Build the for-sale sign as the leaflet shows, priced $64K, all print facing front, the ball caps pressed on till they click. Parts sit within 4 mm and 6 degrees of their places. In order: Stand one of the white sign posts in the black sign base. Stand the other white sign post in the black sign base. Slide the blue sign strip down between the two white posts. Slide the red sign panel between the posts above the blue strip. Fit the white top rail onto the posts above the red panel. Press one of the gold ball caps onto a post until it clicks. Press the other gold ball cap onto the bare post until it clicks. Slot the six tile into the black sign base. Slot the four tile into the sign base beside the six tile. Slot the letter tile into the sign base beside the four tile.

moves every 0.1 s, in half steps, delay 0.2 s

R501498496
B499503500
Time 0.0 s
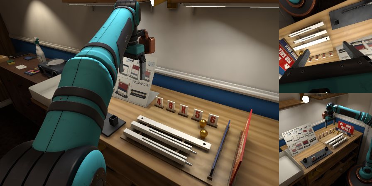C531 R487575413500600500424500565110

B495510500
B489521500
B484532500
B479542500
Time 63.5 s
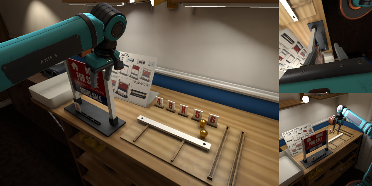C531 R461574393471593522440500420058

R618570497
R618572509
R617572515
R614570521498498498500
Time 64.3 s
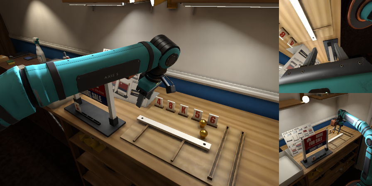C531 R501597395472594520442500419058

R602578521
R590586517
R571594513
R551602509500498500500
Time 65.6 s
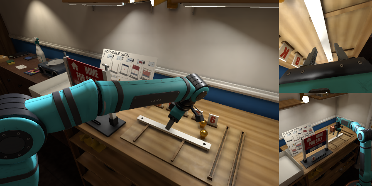C531 R530633400472594520443500418058

R495498503
hold
R495496503
hold
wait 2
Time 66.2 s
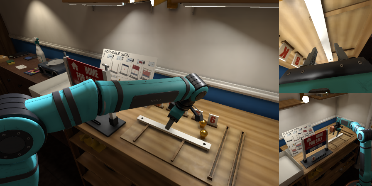C531 R529633401472594520443500418058

R498512500
R498528500
R498544500
R496548499
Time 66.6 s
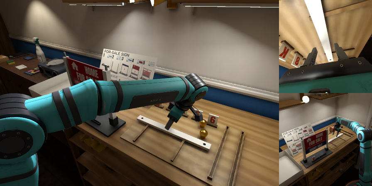C531 R529634401472594520443500418058

R496546499
R496540499
R498526500
hold
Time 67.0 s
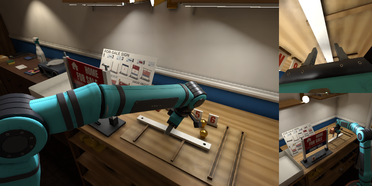C531 R529642401472594520443500418058

hold
hold
R498498500500500500460
R498498500500500500460
R498498500500500500460
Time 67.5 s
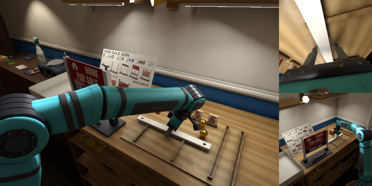C531 R529645401472594520443500418058

R498496500500500500469
R498494500
R498474500
R496450499
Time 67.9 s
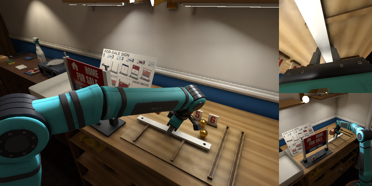C531 R529645401472594520443500418031

R487420494
R477400484
R459390470500502500500
R443388457
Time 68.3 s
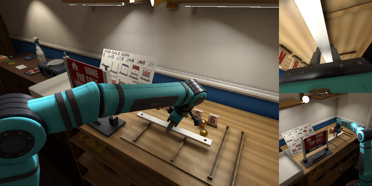C531 R528637400472594520443500418031

R432392449
R427394446
R427396446
R427396446498502500500
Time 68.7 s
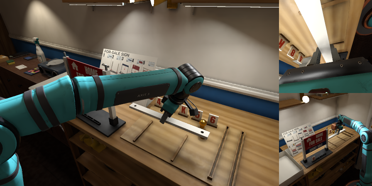C531 R519618393472594520442500419031

R427396446
R427396446
R427396446
R427396446
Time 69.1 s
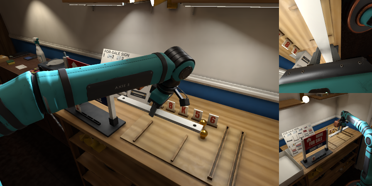C531 R507601384473594520441500419031

R424394449500502500500
R419394455
R412398470
R407402487500502502500
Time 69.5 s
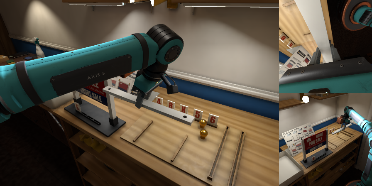C531 R495583375473594520441500420031

R402410513
R400422537
R401436561
R404452580502502500500
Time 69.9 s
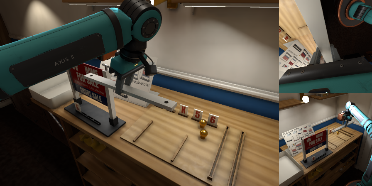C531 R480567374473594520440500420031

R413468596
R417480607
R423488612
R426492617
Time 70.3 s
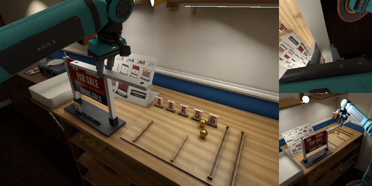C531 R464559387473594521439500421031

R428494617
R428496617
R426494617502502500500
R426496617
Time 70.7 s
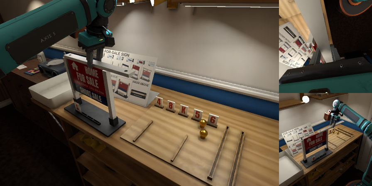C531 R451558407473594520439500421031

R428494617
R428496615
R433498612
R437504602
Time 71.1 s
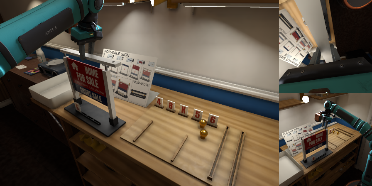C531 R439558426474594521438500421031

R454516573
R474526544
R489524516
R497516504
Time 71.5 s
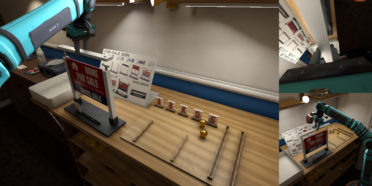C531 R429559443474594521438500421031

R500506500
R500502498500502500500
hold
hold
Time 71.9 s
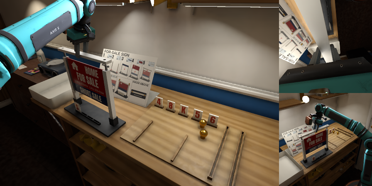C531 R428562444473594521438500421031

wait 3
R503498494
hold
hold
R501496496
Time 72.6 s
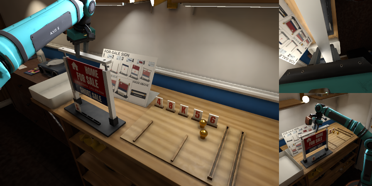C531 R428562444473594521437500422031

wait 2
R501502496
R498508498
R498514498502498500500
R498516498
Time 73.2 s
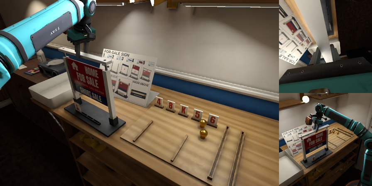C531 R429563444473594521437500422031

R501520496
R501524496
R501528496
R498526498
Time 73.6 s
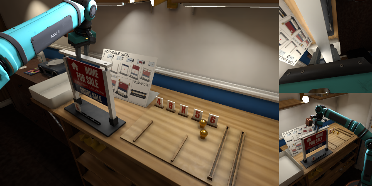C531 R429566444473594522438501421031

R498518498
R498508498
hold
hold
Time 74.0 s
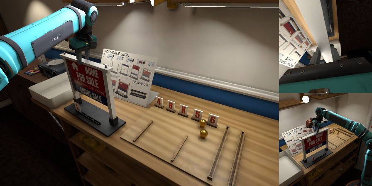C531 R429571444473594522438501421031

R500500498500500502527
hold
hold
hold
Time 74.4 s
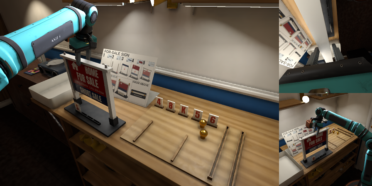C531 R429571444473594522438500421054

R499492496
R501472496
R501450494500502500500
R513428482500506500500
R527420462500514500500
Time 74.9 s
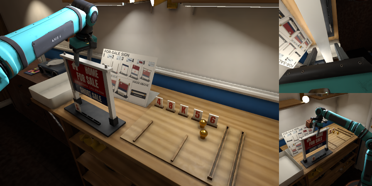C531 R429570444472594522438500421058

R549438430500526498500
R568464405502534498500
R581488389502540500500
R588498386502542500500
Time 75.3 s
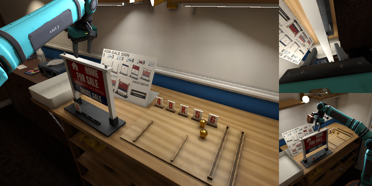C531 R433558439474594523433500426058

R592504389500544500500
R595508393500544498500
R602512399500546498500
R609518406498544500500
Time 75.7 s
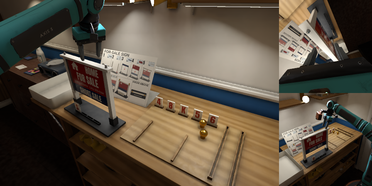C531 R447557420480593530417500444058

R613526415498544500500
R619532426498544500500
R623540437500542498500
R628546446500540498500
